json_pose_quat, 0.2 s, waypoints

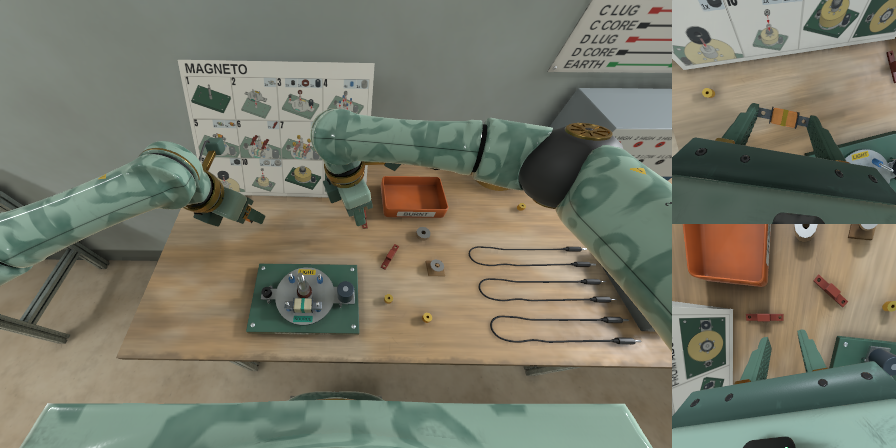R 495 -43 74, 6 -20 -98, -95 -31 1, 38. L 489 195 83, 39 -18 -90, -42 -91 0, 68. Base. Head 0 55. Camera 140 0 538, 57 0 -82, 0 -100 0
{"right": {"position": [0.495, -0.043, 0.074], "rotation": [0.065, 0.805, -0.584, 0.082], "gripper": 0.038}, "left": {"position": [0.489, 0.195, 0.083], "rotation": [0.046, 0.953, -0.209, 0.217], "gripper": 0.068}, "base": [0.000, 0.000, 0.000], "head": [0.000, 0.962]}

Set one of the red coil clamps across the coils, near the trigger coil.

{"right": {"position": [0.524, -0.059, 0.058], "rotation": [0.070, 0.749, -0.655, 0.079]}, "left": {"position": [0.453, 0.159, 0.089], "rotation": [0.035, 0.963, -0.154, 0.218], "gripper": 0.058}}
